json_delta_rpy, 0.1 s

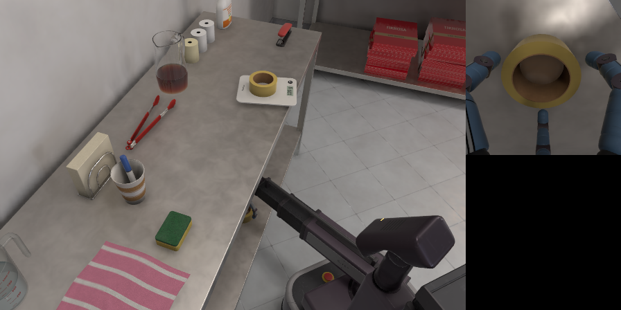R 650 215 250, 0 0 -100, -82 57 0, 116, tips 0 -66 147, 57 33 147, -57 32 147. Camera -273 678 1693, 63 -28 -73, -41 -91 0

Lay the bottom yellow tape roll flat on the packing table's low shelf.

{"arm": {"position": {"x": 0.0, "y": 0.0, "z": 2.0}}}
